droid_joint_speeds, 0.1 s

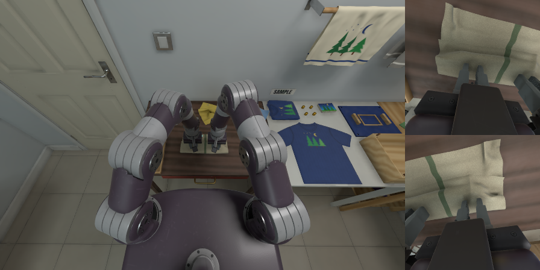R joints -17 61 5 100 -2 15 20, 446 -75 811, 0 -1 -100, -2 -100 1, 20. L joints -20 48 33 78 -1 20 20, 452 51 811, 2 0 -100, -1 -100 0, 19. Torso joints 754. Base. Head 0 57. Camera 13 0 1616, 54 0 -84, 0 -100 0

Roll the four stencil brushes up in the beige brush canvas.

[0.05, -0.09, -0.05, -0.01, 0.02, 0.15, -0.07, 0.68, 0.03, -0.04, -0.10, -0.03, 0.09, 0.25, -0.12, 0.72, -0.001, 0.000, 0.000, 0.00, 0.00, 0.00]
